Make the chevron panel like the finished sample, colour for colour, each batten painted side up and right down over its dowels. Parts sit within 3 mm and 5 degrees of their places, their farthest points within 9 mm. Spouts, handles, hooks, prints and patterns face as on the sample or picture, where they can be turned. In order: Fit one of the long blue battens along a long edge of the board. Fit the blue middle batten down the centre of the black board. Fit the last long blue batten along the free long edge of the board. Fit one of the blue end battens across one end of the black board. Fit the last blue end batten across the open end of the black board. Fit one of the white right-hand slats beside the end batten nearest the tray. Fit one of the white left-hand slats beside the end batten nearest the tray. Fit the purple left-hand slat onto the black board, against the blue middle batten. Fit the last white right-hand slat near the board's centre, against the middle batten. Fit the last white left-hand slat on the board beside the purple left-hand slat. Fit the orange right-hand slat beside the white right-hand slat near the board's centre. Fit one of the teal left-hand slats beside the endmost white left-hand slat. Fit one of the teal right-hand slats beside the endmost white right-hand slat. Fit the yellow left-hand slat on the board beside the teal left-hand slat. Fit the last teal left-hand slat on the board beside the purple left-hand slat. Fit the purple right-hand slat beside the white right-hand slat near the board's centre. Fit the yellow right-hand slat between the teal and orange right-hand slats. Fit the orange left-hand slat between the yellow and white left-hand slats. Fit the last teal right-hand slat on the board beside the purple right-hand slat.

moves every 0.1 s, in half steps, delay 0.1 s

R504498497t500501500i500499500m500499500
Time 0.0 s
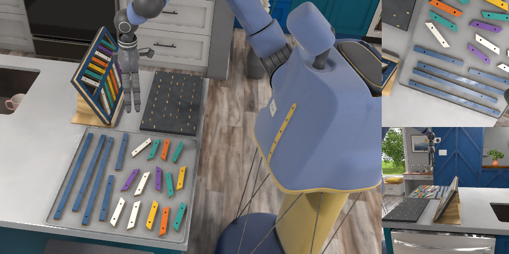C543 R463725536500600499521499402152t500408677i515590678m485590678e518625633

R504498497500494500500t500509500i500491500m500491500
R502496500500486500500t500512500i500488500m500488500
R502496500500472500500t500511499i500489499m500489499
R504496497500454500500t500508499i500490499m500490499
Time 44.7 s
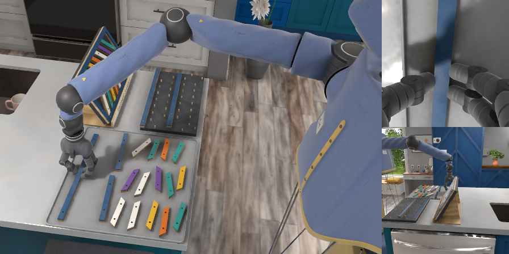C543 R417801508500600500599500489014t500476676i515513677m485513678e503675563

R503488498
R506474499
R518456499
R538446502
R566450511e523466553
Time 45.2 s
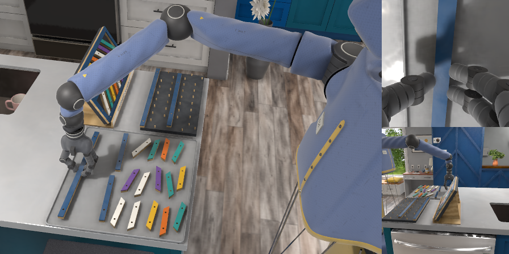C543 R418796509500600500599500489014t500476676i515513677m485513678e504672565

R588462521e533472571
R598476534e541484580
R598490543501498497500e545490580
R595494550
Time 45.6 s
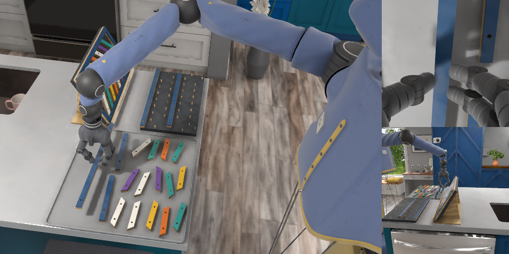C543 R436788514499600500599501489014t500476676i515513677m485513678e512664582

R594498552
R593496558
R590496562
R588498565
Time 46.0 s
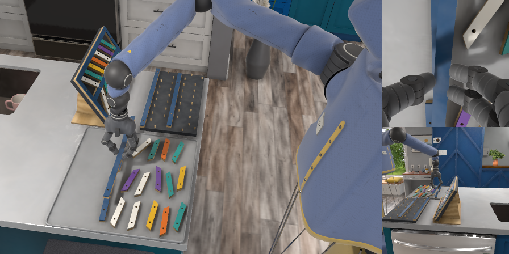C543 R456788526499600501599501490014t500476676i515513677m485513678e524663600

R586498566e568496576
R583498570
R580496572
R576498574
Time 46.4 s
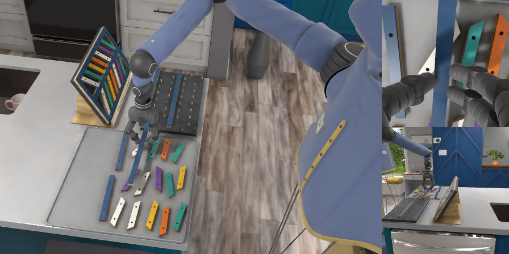C543 R473788539499600500599501490014t500476676i515513677m485513678e540662618

R575496575e584504567
R574496578e590502566
R572496579e592506561
R570498580e598510559
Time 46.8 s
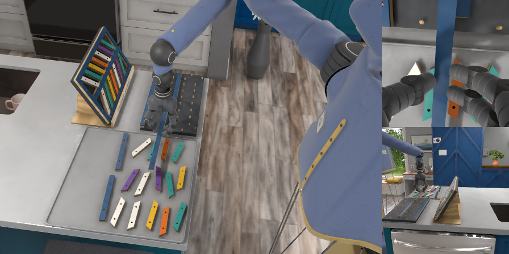C543 R491788559499600500599501490014t500476676i515513677m485513678e559663633

R567496582500498500500e601512553
R564498585e603514547
R563496586
R558496587
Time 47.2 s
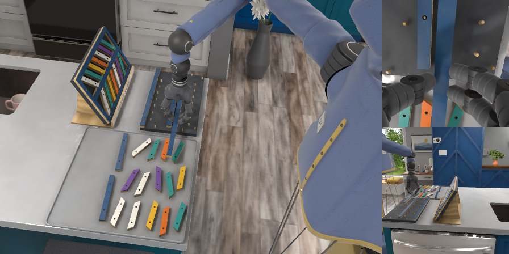C543 R506788578499600500600501491014t500476676i515513677m485513678e582665645

R558496589
R554496591
R551498590e597518521
R547500586e587516515
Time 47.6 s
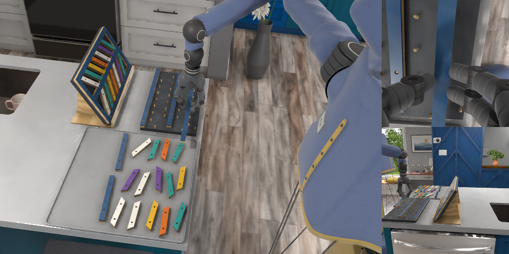C543 R519788599499600500600501491014t500476676i515513677m485513678e606670653

R541504580
R533506566502500499500
R524510551
R514512529
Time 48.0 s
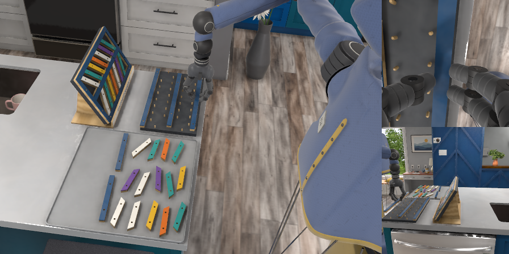C543 R528789617500600500600500491014t500476676i515513677m485513678e624674656

R507512512
R504506502
hold
hold
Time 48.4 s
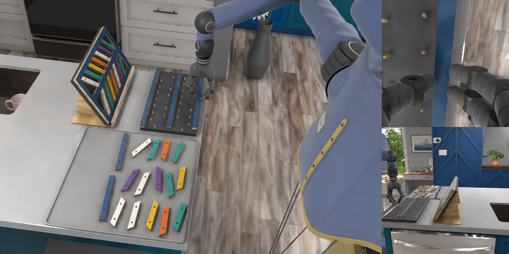C543 R530792622500600500600500491014t500476676i515513677m485513678e626675656

hold
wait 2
R500496496
hold
hold
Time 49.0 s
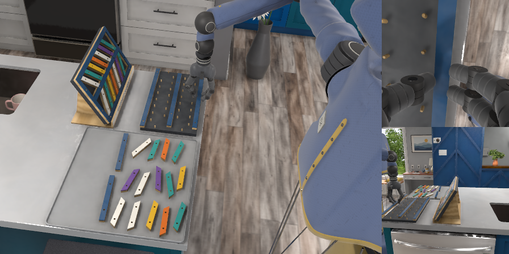C543 R530792621500600500600500491014t500476676i515513677m485513678e626675656

hold
R504500500500498500500
R504504500
R503504498501498502500
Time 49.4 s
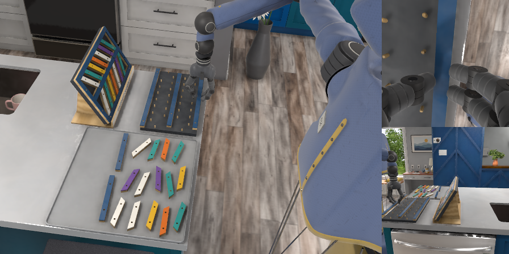C543 R530793622500600500600500492014t500476676i515513677m485513678e626675656

hold
hold
hold
R501496497500502500500
R501498497
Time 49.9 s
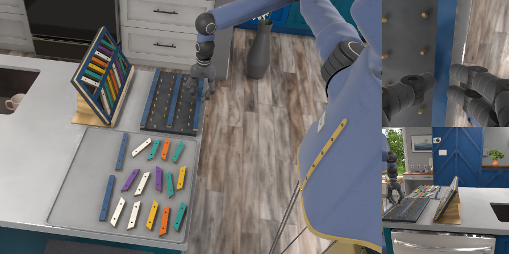C543 R530793622499600501600501492014t500476676i515513677m485513678e627675656

R502502499
R502502499
R502504496
R502506496
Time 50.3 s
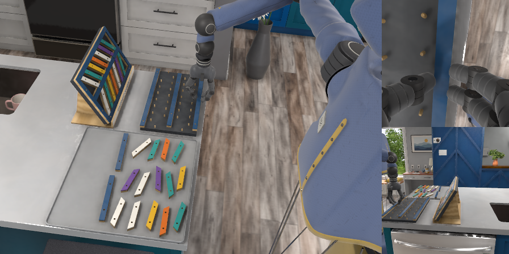C543 R530794622500600501600500491014t500476676i515513677m485513678e626675656

R502508499
R502508499
R502504499
R502500499
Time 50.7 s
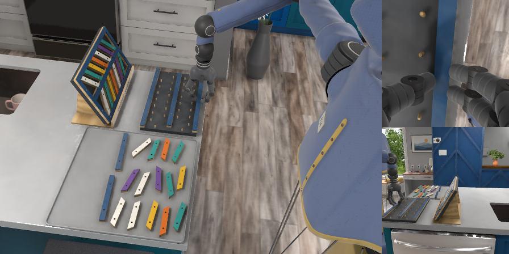C543 R530797622500600501600500491014t500476676i515513677m485513678e625676656

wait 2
Rt500510497i500492497m500492497
Rt500503499i500497499m500497499
Rt500499500i500501500m500501500
Rt500498500i500502500m500502500
R501496497t500497500i500503500m500503500
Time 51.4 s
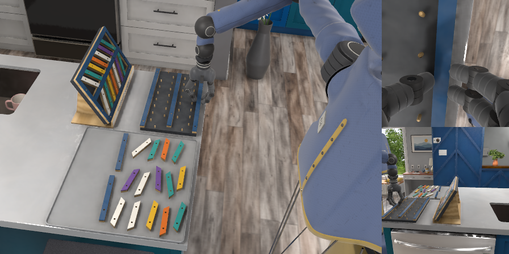C543 R530797622500600501600500491017t500475676i515515678m485514678e625676656

Ri500503500m500503500
Ri500505500m500505500
Rt500501500i500506500m500507500
R502494496t500503500i500505500m500506500
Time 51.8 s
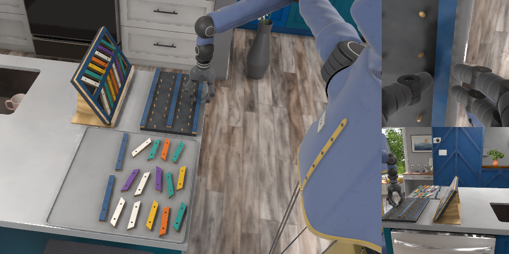C543 R530797622500600501600501491024t500472676i515519678m485518678e625676656

R502478496
R497464499
R479470500i500501500
R463486500
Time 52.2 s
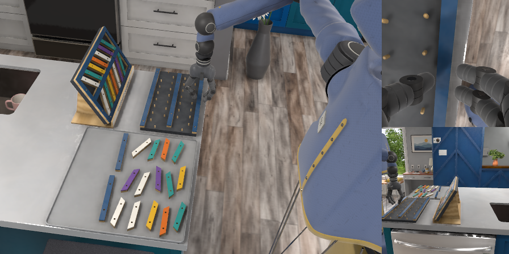C543 R529793622499600501600501491025t500475676i515523678m485523678e626675656

R466496501499500498500e460486495
R481500499
R495506498
R503512498
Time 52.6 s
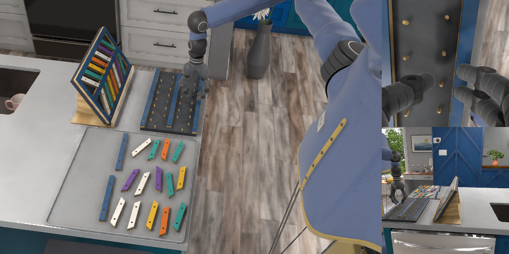C543 R522792622500600500600500491025t500475676i515523678m485523678e619673655

R505512497
R503510498
R501506497
R501506497i500501501
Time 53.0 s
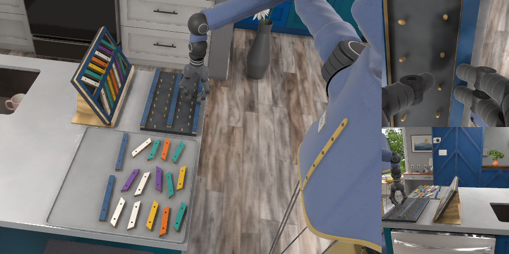C543 R523795622500600500600500491025t500475676i515523677m485522677e619673655

Rm500502501
hold
R501504497
R501494497
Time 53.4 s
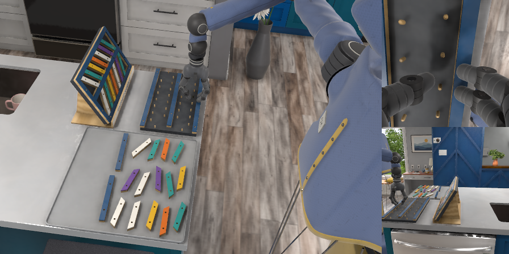C543 R523795622501600500600499491025t500475676i515523677m485523677e618673655

R501482493i500501501
R492472477
R480468456i500499500m500499500
R465476430i500499500e439482489
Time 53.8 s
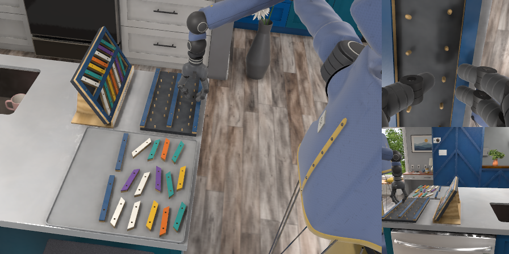C543 R521791619500600500600500491026t500475676i515524678m485524678e618673655

R451486413e415474484
R448492408
R447496403500498500500
R448498405
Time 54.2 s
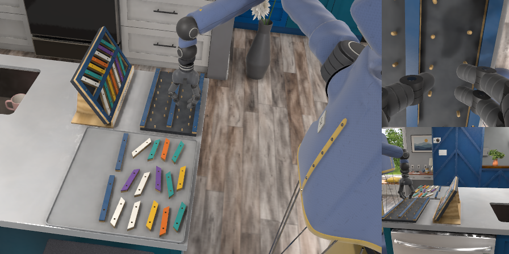C543 R510789601500600500600500492026t500475676i515523678m485523678e600668651

R448496405e404486465
R448496405
R447496403
R447498403
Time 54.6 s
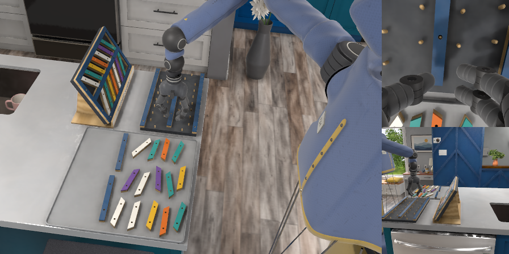C543 R498789580500600501600500492026t500475676i515523678m485523678e578665643

R447498403500498500500e410494450
R448498405e412492446
R448496405e418494445
R448496405
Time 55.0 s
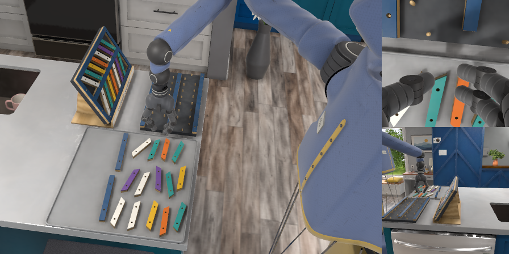C543 R486789559501600501600499493026t500475676i515523678m485523678e557663631

R447496403498498501500
R448496405
R448498405e426506430
R448498405501500502500e428500426
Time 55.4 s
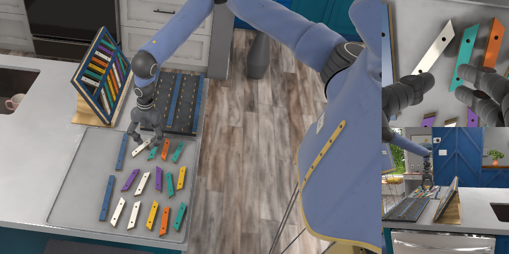C543 R474789538501600500600499494026t500475676i515523678m485523678e538663617

R448498405e432506424
R448498405e438508423
R447496403499498503500
R450498404
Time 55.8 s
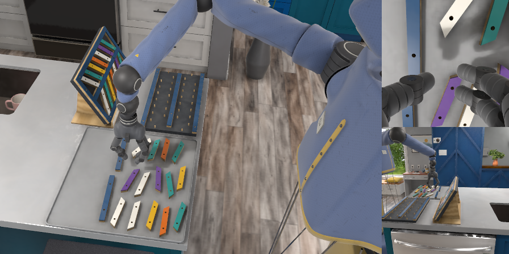C543 R461789516501600501600499494026t500475676i515523678m485523678e522663598

R448496405
R451502410
R456504419e458512422
R464506433500498500500e467510434
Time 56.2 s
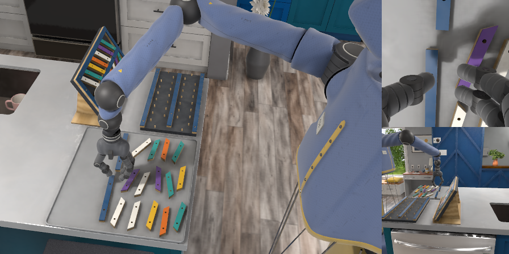C543 R450790496501600500600499495026t500475676i515523678m485523678e510665579

R472508447e475510443
R484514468e485514465
R493510483499500503500e493518488
R501504493e497512495
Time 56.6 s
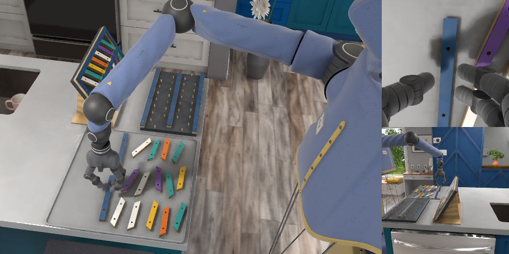C543 R444792487501600501600499496026t500475676i515523678m485523678e505667567

hold
hold
hold
R504512500
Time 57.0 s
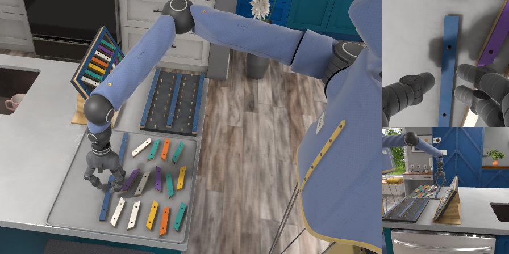C543 R444793486500600500600500496026t500475676i515523678m485523678e504668567

R508524502
R507526501
R504524500
R503522498
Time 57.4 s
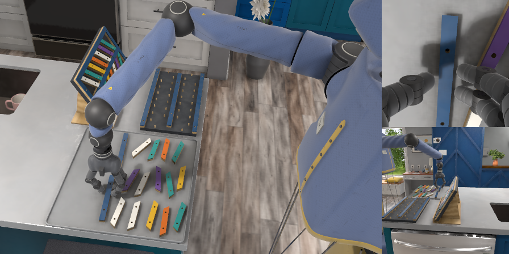C543 R445798487500600500600500496026t500475676i515523678m485523678e504671567

R502516496
R501506497
hold
hold
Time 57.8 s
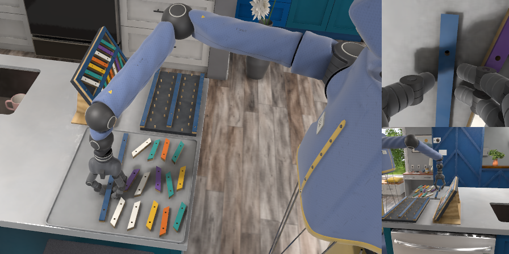C543 R445801487500600500600500496025t500475676i515523678m485523678e504673567

Rt500504501i500494500m500495500
hold
Rt500505500m500495500
Rt500506500i500494500m500495500
Ri500494500m500495500
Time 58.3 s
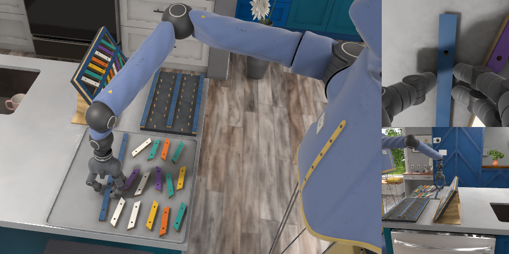C543 R445801487500600500600500496019t500477677i515519678m485519678e504673567

Rt500502499i500499499m500499499
Rt500507497i500496498m500496498
Rt500512495i500492497m500492497
Rt500516494i500490496m500490496
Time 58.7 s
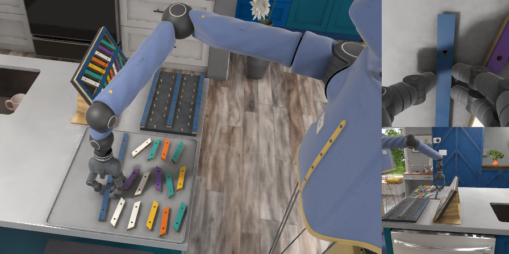C543 R445801487499600500600501496016t500478677i515517678m485517678e504673567

hold
hold
Rm500491497
hold
hold
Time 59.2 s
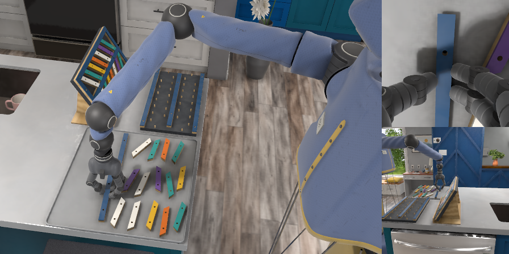C543 R445801487499600500600501496014t500479676i515515678m485516678e504673567

R505490497
R507476501500502500500
R510458510500508500500
R517448522501514497500
R527454540502522499500
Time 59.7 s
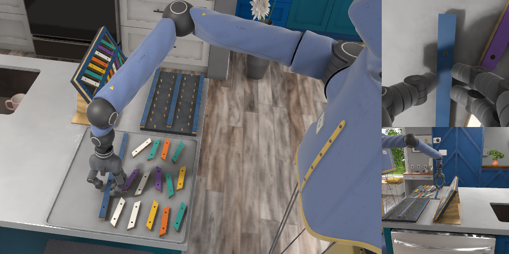C543 R446796488499600500600501493014t500480676i515516678m485517678e505670569

R538464554500530500500e528464553
R542476561500534500500e532458556
R543484563500536500500e535482561
R544492562501536497500e536502563
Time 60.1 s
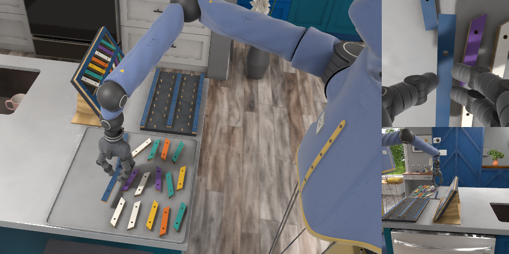C543 R453789499499600500596501472014t500480676i515516678m485517678e511662581

R543496563501536497500e538506563
R542496561500536500500
R544496562500536500500
R545496564502536499500
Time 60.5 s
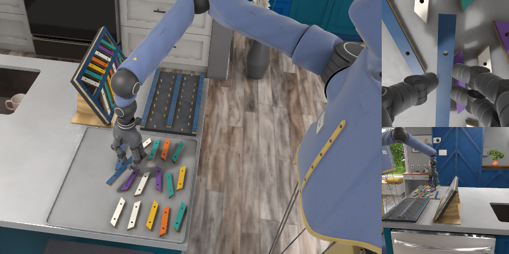C543 R462788514500600500584500446014t500480676i515516678m485517678e521663596

R543498563502536499500
R543498563502536499500e550504559
R543498560502534499500
R542496561500534500500
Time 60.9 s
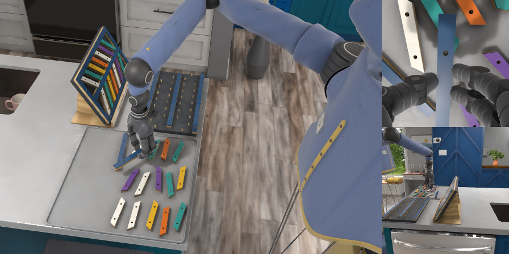C543 R471788527500600500568500427014t500480676i515516678m485517678e532664610

R543496563500536500500
R545496564502536499500
R544498562502536499500e559506552
R542498561500536500500e559504547
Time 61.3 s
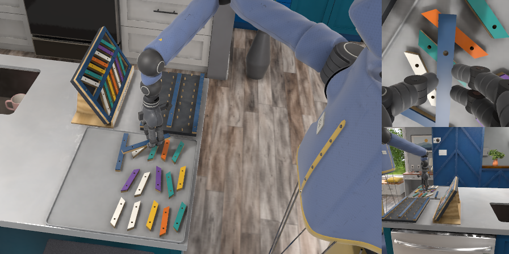C543 R481788543500600500543500410014t500480676i515516678m485517678e544666622

R543496563500536500500
R544498562501534497500
R544502562502534499500
R540502558502534499500
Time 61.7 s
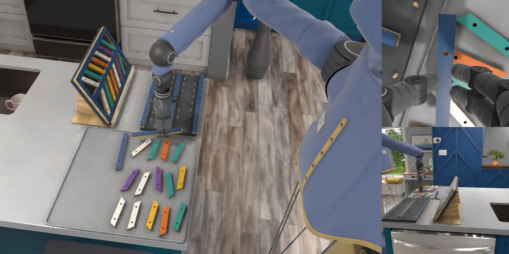C543 R491788558500600500517500401014t500480676i515516678m485517678e558667633

R536504551500530500500
R528506542500524500500e546504524
R523508533502520499500e537506520
R515510519502512499500e519510510
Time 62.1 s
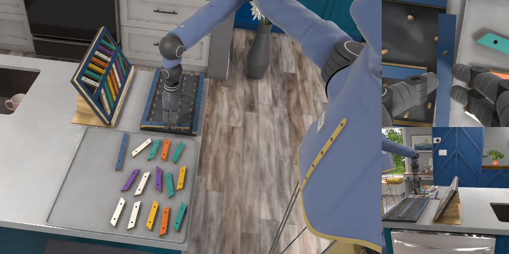C543 R498790570500600500494500400014t500480676i515516678m485517678e571669640

R508510507502506499500
R503506501
hold
hold
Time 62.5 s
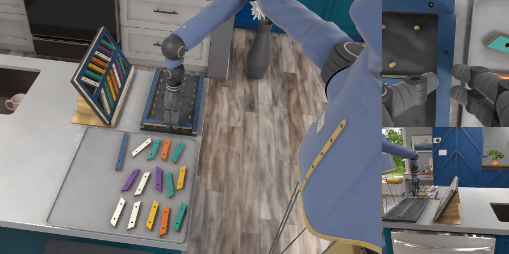C543 R500792573501600500487501401014t500480676i515516678m485517678e573670641

hold
R505500497498500504500
R508504498
R508506498499500503500
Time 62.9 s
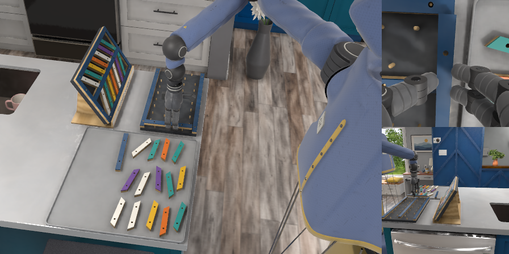C543 R501793573499600499487499401014t500480676i515516678m485517678e574670642

R502506496
R501508497
R502508496
R503508498
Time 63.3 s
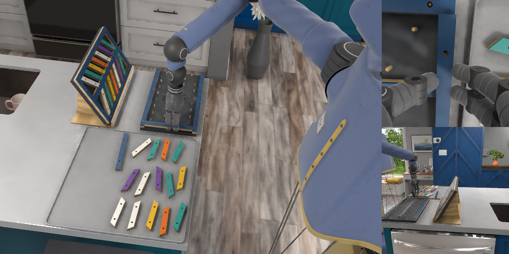C543 R501795573499600499487499401014t500480676i515516678m485517678e575672642

R503510498
hold
R502500496
hold
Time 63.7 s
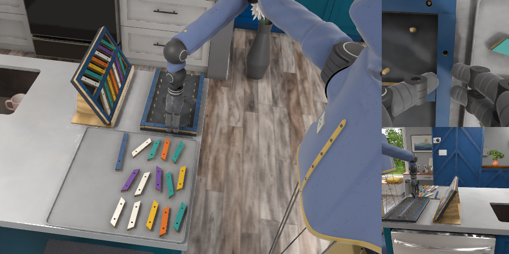C543 R501797573499600499487499401014t500480676i515516678m485517678e575673642

hold
Rt500507498i500495498m500495498
Rt500499500i500499500m500499500
Rt500499500i500501500m500501500
Rt500498500i500503500m500503500
Rt500497500i500504500m500504500
Ri500504500m500504500
hold
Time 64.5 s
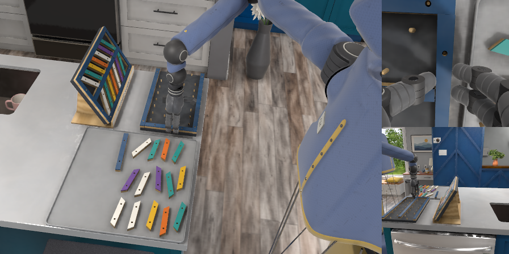C543 R501797573499600499487499401020t500476677i515519678m485519678e575673642

Ri500503500m500503500
hold
hold
R502488499
R502470499
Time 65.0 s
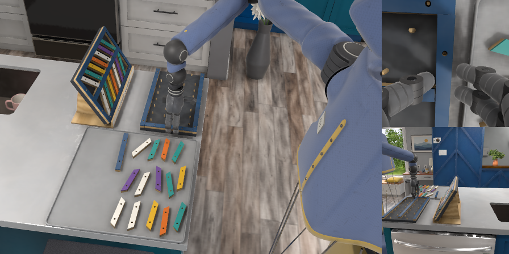C543 R501797573499600499487499401026t500475677i515523678m485523678e575673642

R493466508
R479478528
R476490534501500497500
R483498523e493496495
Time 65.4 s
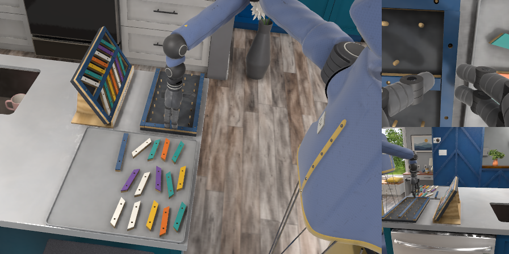C543 R499792576498600499487499401026t500475677i515523678m485524678e576671643

R492504509502500499500
R498508501
R505512497
R505512497
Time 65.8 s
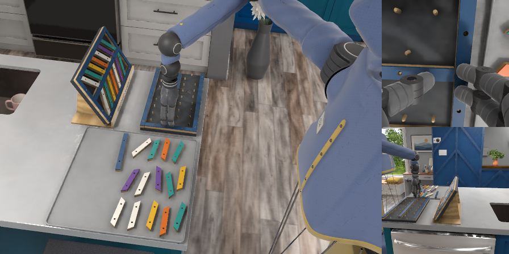C543 R496794580500600500487500401026t500475677i515523678m485524678e575671642

R503510498
Ri500501500
hold
Rt500501500
